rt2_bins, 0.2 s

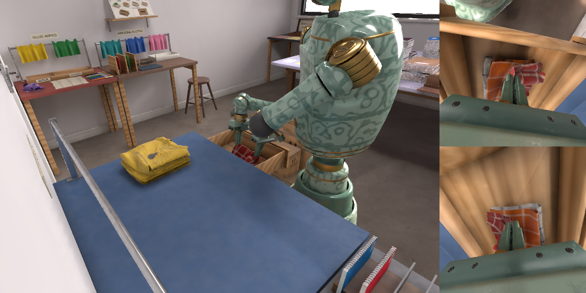R 395 -193 718, 10 18 -98, -72 -67 -20, 2. L 299 -91 716, 26 1 -97, 72 66 20, 3. Base. Camera 351 984 1376, 10 -86 -50, -99 -9 -4

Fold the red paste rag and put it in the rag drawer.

0 121 121 121 119 139 128 255 121 121 121 119 137 127 255 128 128 128
